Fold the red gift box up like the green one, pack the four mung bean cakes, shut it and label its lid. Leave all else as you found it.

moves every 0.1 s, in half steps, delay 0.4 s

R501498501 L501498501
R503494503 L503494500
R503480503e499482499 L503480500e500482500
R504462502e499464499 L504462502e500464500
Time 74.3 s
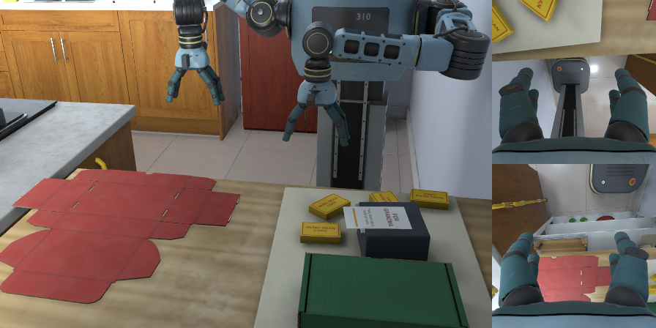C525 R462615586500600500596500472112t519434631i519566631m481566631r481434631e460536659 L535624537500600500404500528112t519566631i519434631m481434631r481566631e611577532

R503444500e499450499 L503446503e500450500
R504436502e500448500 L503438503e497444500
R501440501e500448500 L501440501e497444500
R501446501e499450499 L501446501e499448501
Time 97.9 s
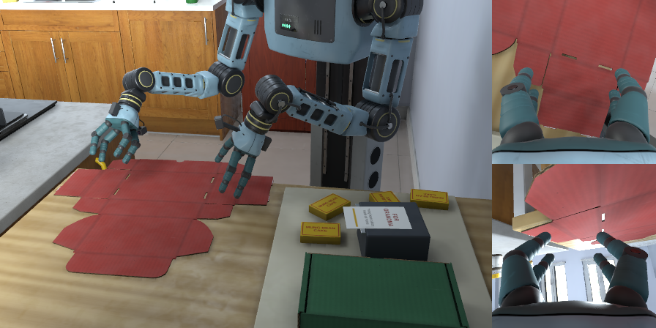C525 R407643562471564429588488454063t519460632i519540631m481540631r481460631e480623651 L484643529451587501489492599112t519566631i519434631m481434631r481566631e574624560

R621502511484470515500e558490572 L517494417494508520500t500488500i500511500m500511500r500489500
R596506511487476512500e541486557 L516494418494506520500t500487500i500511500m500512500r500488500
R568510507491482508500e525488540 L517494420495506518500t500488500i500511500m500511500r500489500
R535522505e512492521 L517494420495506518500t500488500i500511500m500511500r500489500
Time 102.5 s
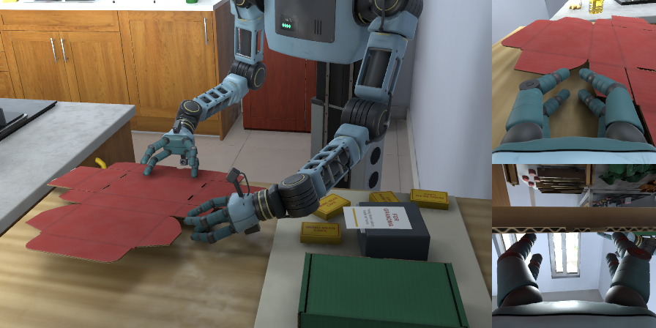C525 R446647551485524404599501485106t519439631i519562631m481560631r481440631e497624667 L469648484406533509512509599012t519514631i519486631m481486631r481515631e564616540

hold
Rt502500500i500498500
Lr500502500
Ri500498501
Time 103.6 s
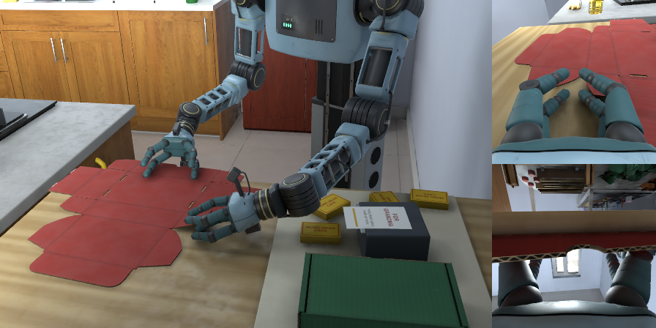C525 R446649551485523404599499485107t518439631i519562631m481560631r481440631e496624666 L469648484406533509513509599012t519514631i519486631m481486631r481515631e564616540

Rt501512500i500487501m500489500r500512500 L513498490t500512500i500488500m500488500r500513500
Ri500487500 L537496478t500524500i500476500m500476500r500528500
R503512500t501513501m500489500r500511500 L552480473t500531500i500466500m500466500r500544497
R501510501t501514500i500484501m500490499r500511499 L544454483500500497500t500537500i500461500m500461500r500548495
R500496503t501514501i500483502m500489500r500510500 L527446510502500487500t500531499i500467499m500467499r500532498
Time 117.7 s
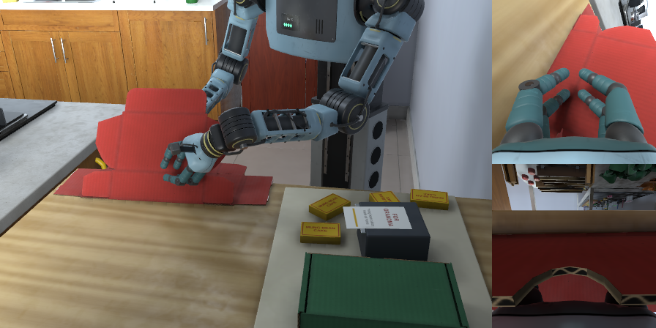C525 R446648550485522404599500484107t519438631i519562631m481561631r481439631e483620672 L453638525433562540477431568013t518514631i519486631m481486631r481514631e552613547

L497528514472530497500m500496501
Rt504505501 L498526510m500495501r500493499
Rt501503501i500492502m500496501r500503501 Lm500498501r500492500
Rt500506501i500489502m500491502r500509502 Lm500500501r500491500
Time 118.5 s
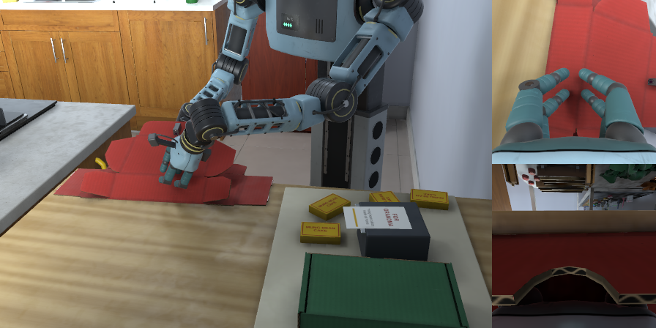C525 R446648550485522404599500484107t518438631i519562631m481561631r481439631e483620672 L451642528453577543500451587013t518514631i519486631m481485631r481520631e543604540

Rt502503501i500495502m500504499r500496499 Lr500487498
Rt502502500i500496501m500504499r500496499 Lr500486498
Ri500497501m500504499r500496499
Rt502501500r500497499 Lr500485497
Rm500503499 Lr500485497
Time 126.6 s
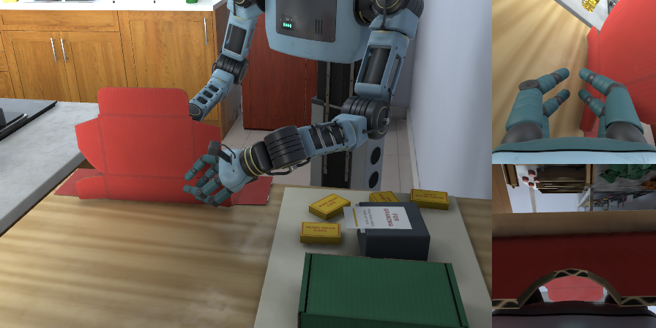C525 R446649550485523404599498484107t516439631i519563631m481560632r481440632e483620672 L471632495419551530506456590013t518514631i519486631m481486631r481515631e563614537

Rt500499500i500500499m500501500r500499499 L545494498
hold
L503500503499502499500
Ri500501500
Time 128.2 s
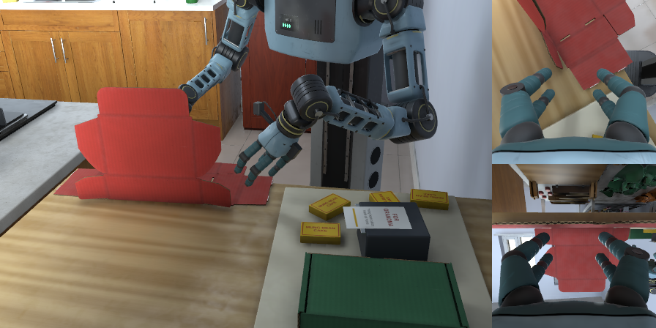C525 R440646572485534407599500484067t518458632i519542631m481542631r481458631e484613688 L501632514453584527567514573063t518540631i519461631m481461631r481540631e587615533

R483530497520500498500 L404520539449552490500
R489516477 L396520533449552490500
R494506467m500503500 L392520532451552489500
R496500467 L391520524454548486500
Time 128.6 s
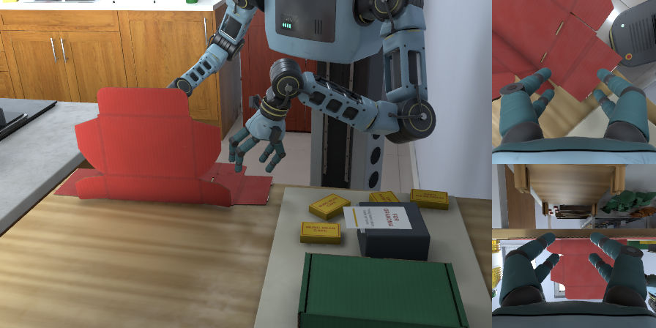C525 R436651583486547413599500484050t518465631i519531631m481532631r481468631e480607695 L496636529466593512588527540064t518540631i519460631m481460631r481540631e586615532

R499498479 L387520509464538474500
L388520490474524461500
L413524484484512463500
L445530486492504474500
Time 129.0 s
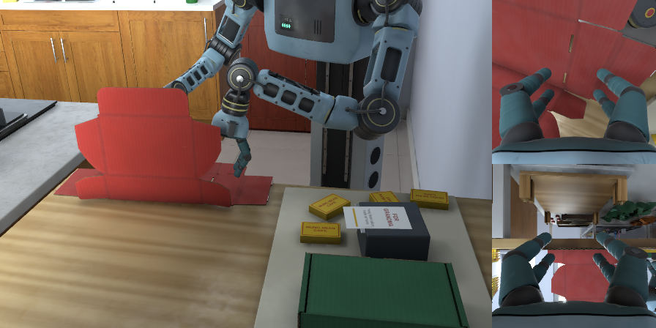C525 R434655580486553416599500484063t518460631i519539631m481539631r481461631e478609691 L480639534473596495596527506064t518540631i519460631m481460631r481540631e567611530

R504498499 L476534492496502487500
L494536497
L501534499
L503532500
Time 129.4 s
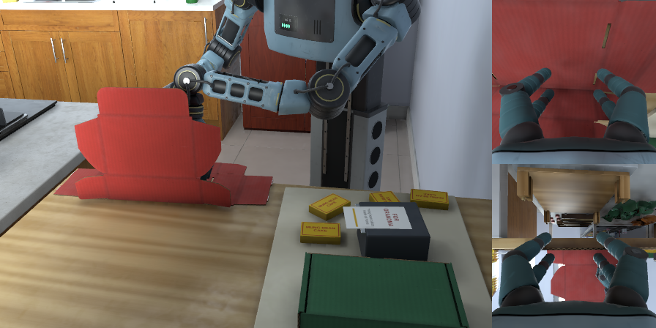C525 R433655577486553416599500484063t518460631i519540631m481540631r481460631e478611689 L459644533494598480599503484064t518540631i519460631m481460631r481540631e541599535

L501522501
Lt501499500
hold
L503518500
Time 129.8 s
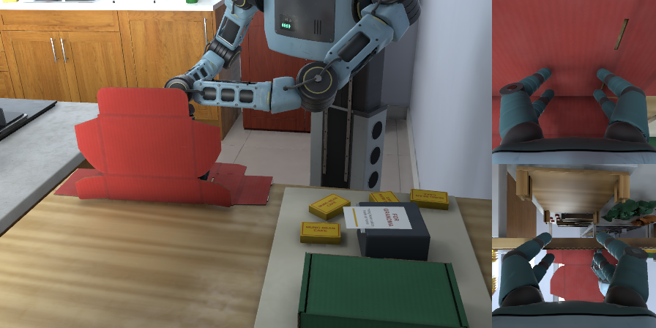C525 R434655577486553416599500484063t518460631i519540631m481540631r481460631e478611688 L457650532497598479599500483064t518540631i519461631m481460631r481540631e536596540

hold
L503518500500498500500
Li500498501
Lt501498501
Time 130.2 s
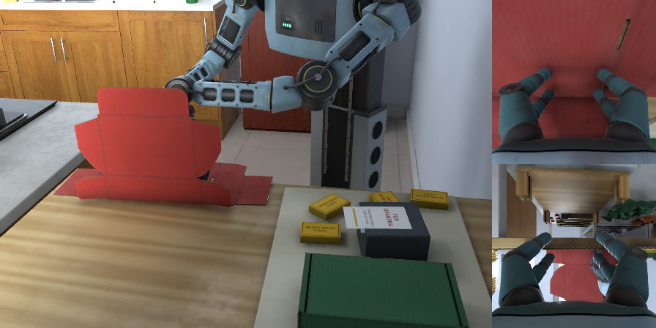C525 R434655577486553416599500484063t518460631i519540631m481540631r481460631e478611688 L457651532497598480599500483064t518541631i519461630m481460631r481540631e535595540

R499500499 Lt502498501i500498502
hold
Lt502497501
Li500497501
Li500497501
Li500497501
R499492493
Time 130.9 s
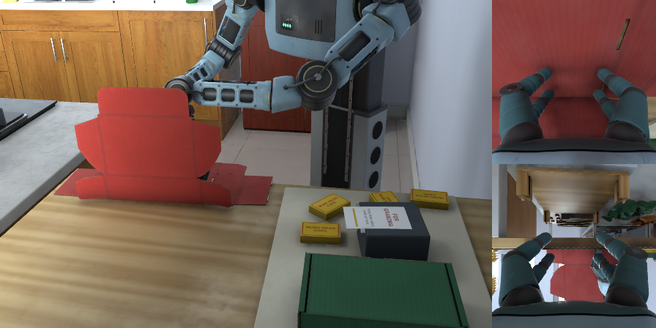C525 R433655577486553416599500484063t518460631i519540631m481540631r481460631e478611688 L457650532497598480599500483064t519541631i519461631m481460631r481540631e535595540

R496478479 Li500496501
R495462472503500500500 Lt500498501
R496450476507500499500e495510480
R496442476507500499500e492510480
R496442470507500499500e485510473
R494446459507500499500e478510463 Li500495501
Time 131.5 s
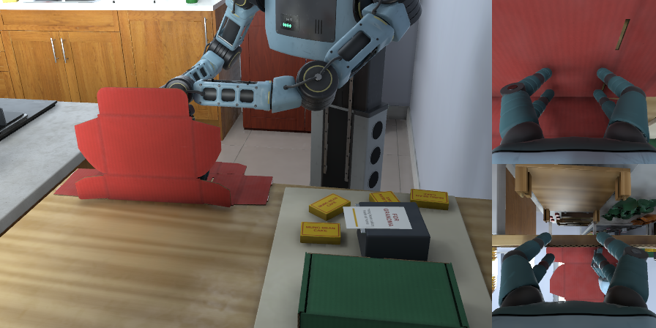C525 R433652575486553416599500484063t518460631i519540631m481540631r481460631e477611687 L457650532497598480599500483063t519540631i519461631m481460631r481540631e535595540

R493456452507500499500e473512451 Lt500498500
R491464445507500499500e473514443
R490474440506500500500
R490484438506500500500
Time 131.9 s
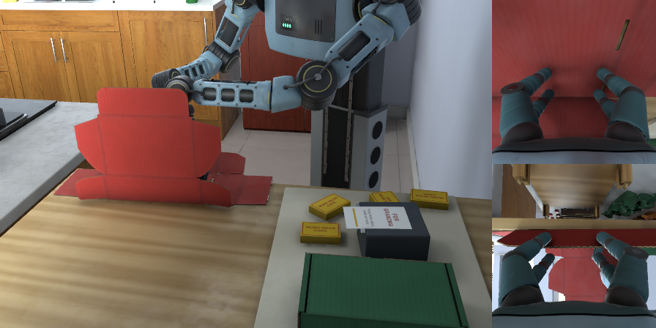C525 R433643571487557419599500484064t519460631i519540631m481540631r481460631e476613684 L457650532497598480599500484063t519540631i519461631m481460631r481540631e535595540

R492498436506500500500 Li500495500
R491508439506500497500
R493516449504500499500t500499500 Li500495500
R494520459504500499500 Li500495500
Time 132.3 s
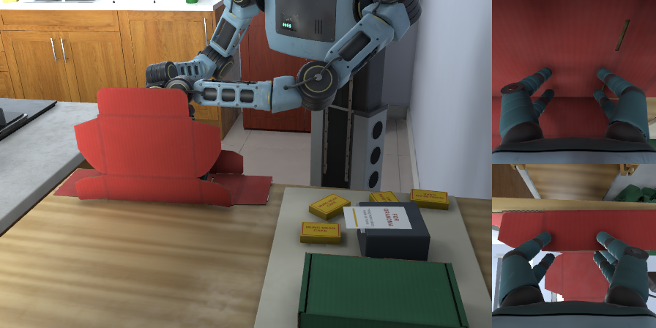C525 R431638562487561421599501484064t519460631i519540631m481540631r481460631e471615674 L457650532497598480599500484063t519540631i519461631m481460631r481540631e535595540

R495522466
R495522472503500500500t499500500
R496524476503500500500
R496526479
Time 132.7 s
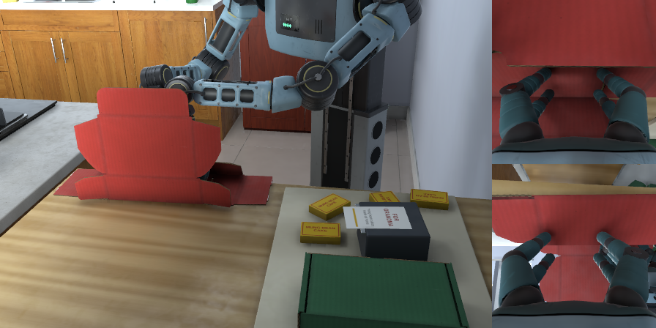C525 R430639553488563424599500484064t519460631i519540631m481540631r481460631e468617664 L457650532497598480599500484063t519540631i519460631m481460631r481540631e535595540

Lt501500501i500497501
Ri500500502 Li500498501
Li500499501
Rt501501501 Li500500501
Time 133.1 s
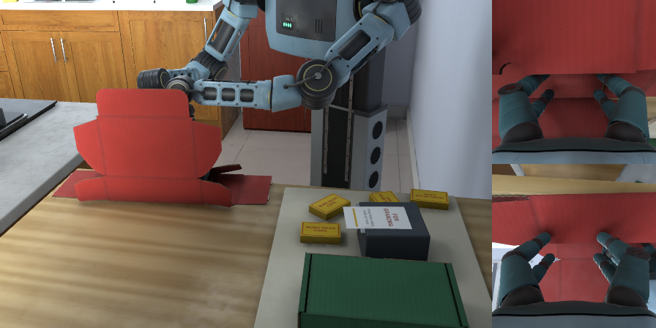C525 R429641550488565425599500485065t518459631i519540630m481540631r481460631e466617659 L457650532497598479599500484065t518539631i519458631m481460631r481540631e535595540

Ri500500503 Lt502501500
R498522483 Li500501501
R496524479499498501500 Lt502502500
R495526477499498501500t501502500i500501502 Li500502501
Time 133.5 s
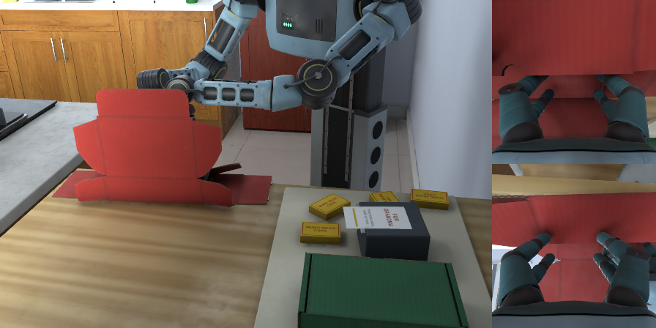C525 R429641549489565425599500485065t518459631i519540630m481540631r481460631e466617658 L458650532497598479599500484065t518539631i519457631m481460631r481540631e535595540

R495526477499498501500
R496526479 Li500502500
R496526479
Lt501501501i500503500
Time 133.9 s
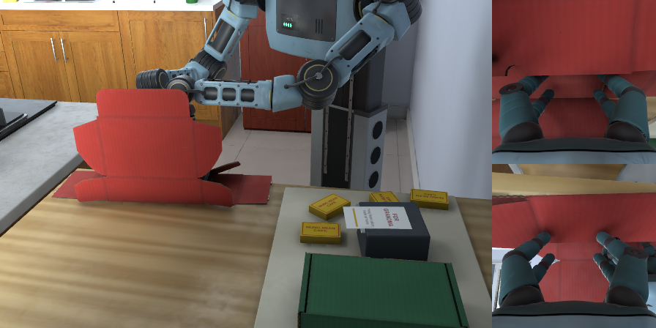C525 R429641549490565425599500486064t518459631i519540631m481540631r481460631e466616658 L458650532497598479599500484066t519539631i519458631m481460631r481540631e535595540

hold
hold
Ri500499502 Li500503500
hold
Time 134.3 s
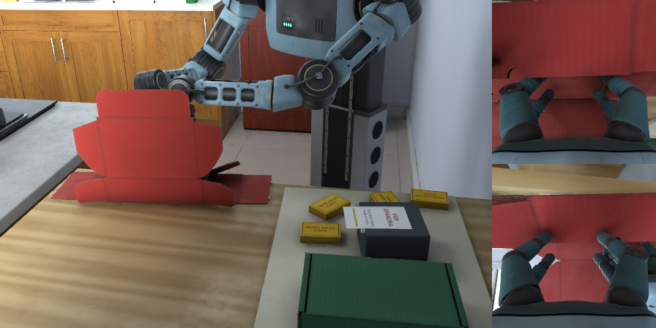C525 R429641548491565425599500488064t519460631i519541631m481540631r481460631e465616657 L458650532497598479599500484066t519540631i519458631m481460631r481540631e535595540

Lt500501501
Li500504500
hold
hold
Ri500498502 Lt501501500i500504501
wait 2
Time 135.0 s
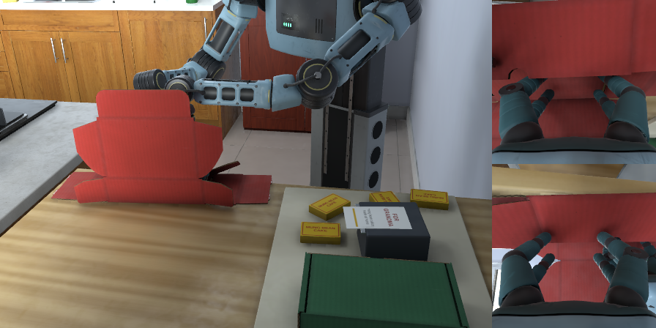C525 R428641548492565425599500488064t519460631i519541631m481540631r481460631e465616657 L457650533497598479599499484065t518540631i519459631m481460631r481540631e535595540

hold
hold
Lt501500500
hold
Ri500498501
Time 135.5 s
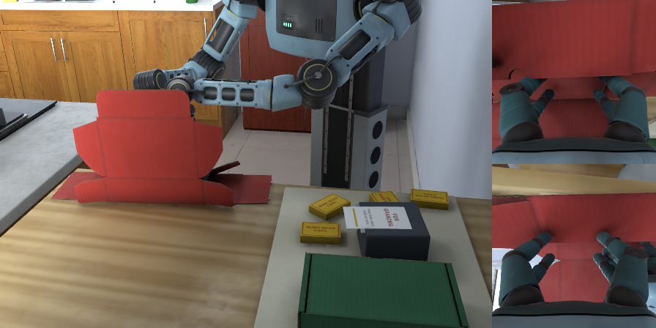C525 R429641548492565425599499488064t519460631i519541631m481540631r481460631e465616657 L457650533497598479599500484065t518540631i519459631m481460631r481540631e535595540

Rt500500501i500497501 Li500504500
hold
hold
Lt501500501i500505500
Rt501501500
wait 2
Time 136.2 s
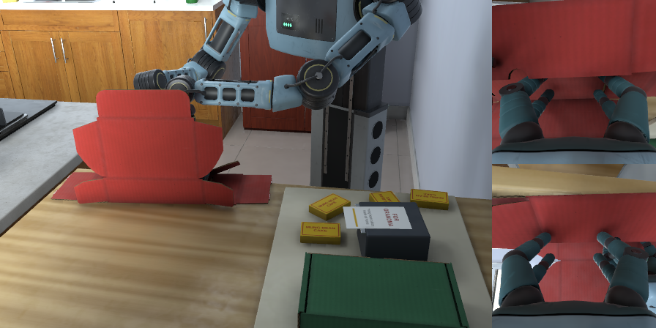C525 R429641548491565425599500488064t518460632i519540631m481540631r481460631e465616657 L458650533497598480599500484065t519540631i519459631m481460631r481540631e535595540

Li500505501
hold
Rt501501500i500497502
hold
Lt501499500
hold
Li500505500
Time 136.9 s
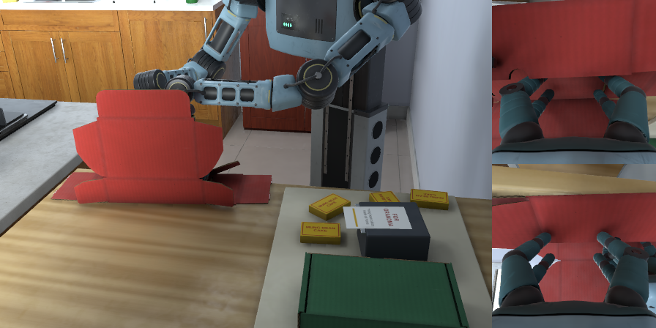C525 R429641548491565425599500488064t518460631i519540631m481540631r481460631e465616657 L457650533497598479599500484065t519540631i519460631m481460631r481540631e535595540

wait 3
Li500506500
hold
hold
Lt500498501
hold
Ri500496502
hold
hold
Li500506501
Lt501498501
hold
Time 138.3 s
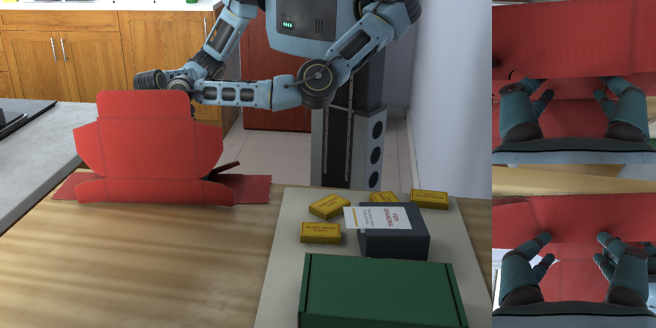C525 R429641548492565425599499489064t519460631i519540631m481540631r481460631e465616657 L458650533497598480599500484064t518540631i519460631m481460631r481540631e535595540

hold
Lt501498500
Li500506500
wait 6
R497518491
R500506503497502503500
R501492518496502504500
R504482533496502504500t499500500i500497501
R505476545494502503500e516500551
R507482551494502503500i500498500 Lt500496500
R507488554494502503500i500499499 L504510496
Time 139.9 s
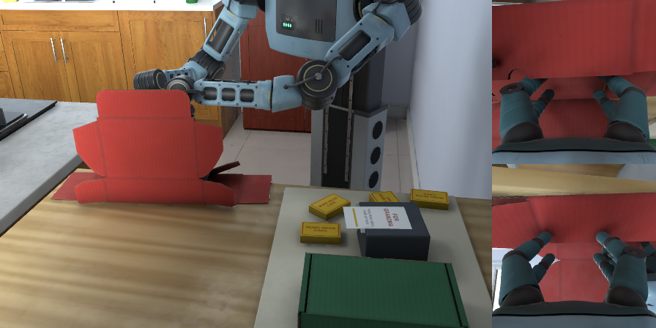C525 R429641548492565424599499489063t519461631i519539632m481540631r481460631e465616657 L457650533497598480599500484064t519541631i519460631m481460631r481540631e535595540

R509492553493500501500i500500499 L504494496t500495500
R509480550493500501500i500502499 L504480496i500504501
R510456543i500503499 L503470497
R512446530 L504470502t500502500i500498500
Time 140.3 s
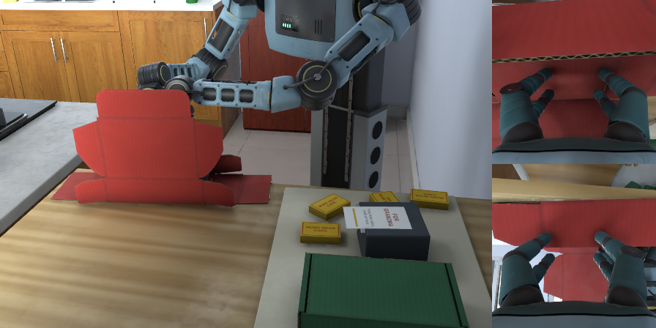C525 R429637555490562423599500488061t518460631i519538633m481540631r481460631e467616666 L457650532497598481599500483064t519542631i519461631m481460631r481540631e535595540

R510464516 Li500496500
R506486506 Li500495499
hold
L503500500
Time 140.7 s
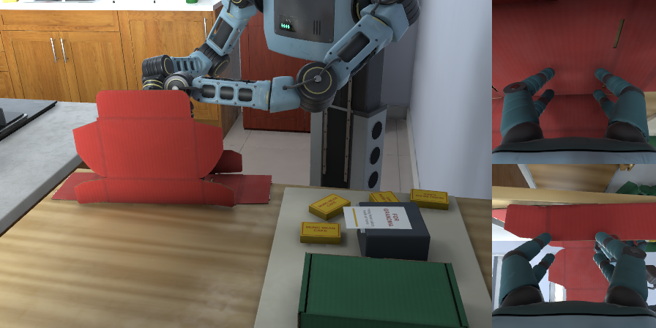C525 R430632565489559420599500487062t518460631i519539632m481540631r481460631e469614676 L457647532497598480599500484056t519537631i519465632m481460631r481540631e536595539

hold
hold
hold
hold
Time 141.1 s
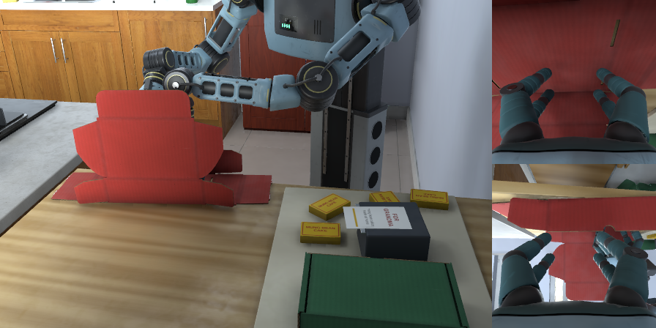C525 R431629566489559420599500487063t518460631i519540631m481540631r481460631e468612678 L457646532497598480599500484063t519539631i519460631m481460631r481540631e535595539

L504500499
hold
R506498500
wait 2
R503500500
R502498496503500500500 L510500499501500501500t500494500i500506500m500506500r500494500
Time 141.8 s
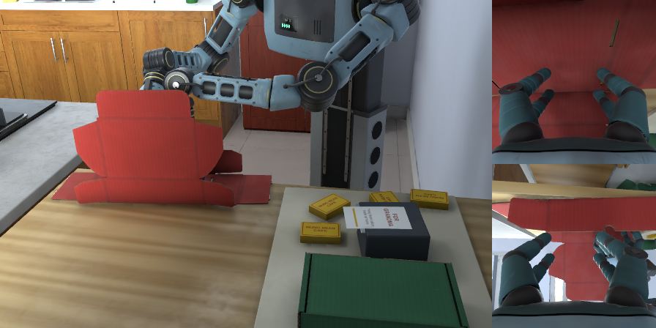C525 R431629566489559420599500487063t518460631i519540631m481540631r481460631e468612678 L457646532497598480599500484064t519539631i519460631m481460631r481540631e536595539

R503490475510498499500 L544500494507502510500t500488500i500512500m500512500r500488500
R504484446523498498500 L587500489515502519500t500488500i500512500m500512500r500488500
R506488414535496497500e443502371 L618500484519504526500t500488500i500512500m500512500r500488500
R508496393545496495500 L628500483522504529500t500488500i500512500m500512500r500488500
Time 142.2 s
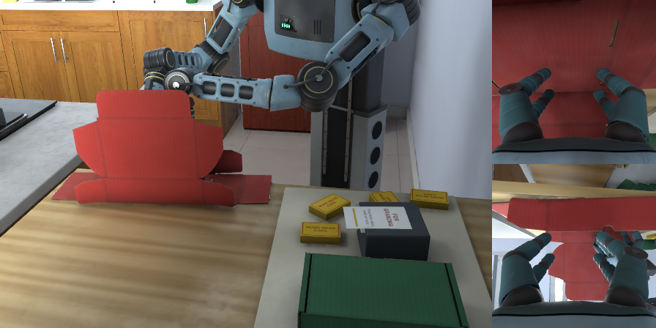C525 R431629566490559420599500487063t518460631i519540631m481540631r481460631e468612678 L458646532497598480599500484064t519539631i519460631m481460631r481540631e536595539

R511514396552496494500 L628500483522504529500t500488500i500512500m500512500r500488500
R512532408558498494500 L626500484522502526500t500495500i500511500m500511500r500489500
R514556431562500496500 L619498483522504526500t500495500i500505500m500505500r500494500
R517570448564500497500 L608498474522504526500i500504500m500504500r500496500
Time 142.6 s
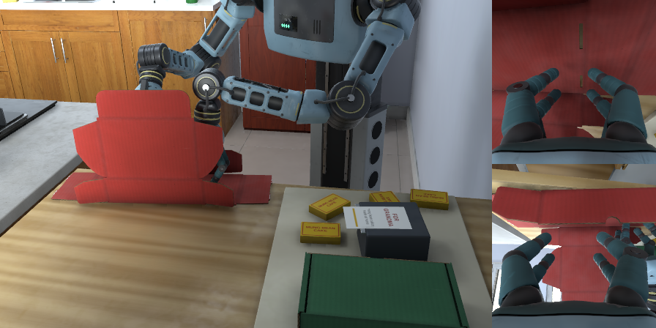C525 R432628556492571430599500489063t518460631i519540631m481540631r481460631e462613666 L472646530485598488598513483037t519525631i519472631m481473631r481527631e551604531

R515572466552500497500 L575500448522504526500t500495499i500505499m500505499r500494498
R510564479534500498500 L539502419522504526500t500499500i500502500m500502500r500499500
R506554492517500500500 L507504397521504527500
R501546499506500500500 L491504387521502527500
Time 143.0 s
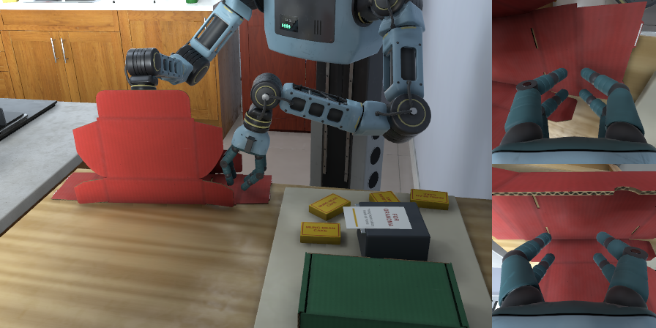C525 R434636540497591459600499490063t518460631i519540631m481540631r481460631e455607637 L493646527468595502593532484017t519516631i519483631m481484631r481516631e582610526

R500536503 L483504384519502529500
R500530503 L478502391518502527500
R501520504 L462504423512502519500
R500520503 L441506462507500510500
